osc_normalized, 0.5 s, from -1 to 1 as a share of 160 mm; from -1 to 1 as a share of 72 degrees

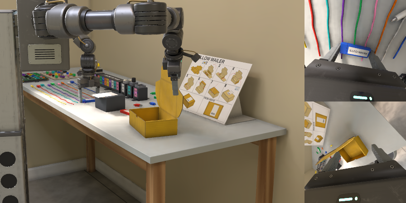R 536 -163 237, 17 41 -90, -25 -86 -44, 96. L 236 587 12, 0 1 -100, 95 30 0, 83. Base. Camera 116 -1924 595, 18 96 -23, 98 -18 1

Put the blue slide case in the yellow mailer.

[0.000, 0.000, 0.000, 0.000, 0.000, 0.000, -0.74, 0.152, -0.075, 0.340, 0.000, 0.000, -0.053, -0.44, 0.000, 0.000, 0.000]
